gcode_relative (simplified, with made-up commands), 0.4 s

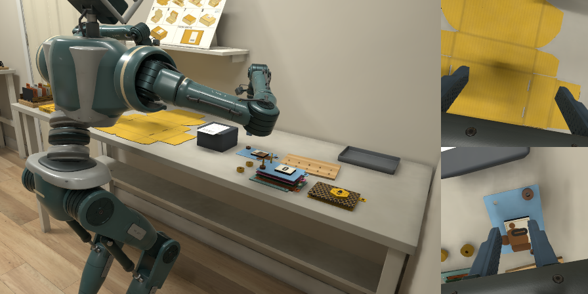R 432 -334 886, -2 1 -100, 100 4 -2, 34. L 400 139 1006, 38 1 -92, 3 -100 0, 110. Base. Camera -566 -916 1251, 76 55 -35, 60 -80 5

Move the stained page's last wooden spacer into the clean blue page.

T1 G91 G1 X23.5 Y21.7 Z-42.8 A-0.1 B-0.1 C0.0 S34.0
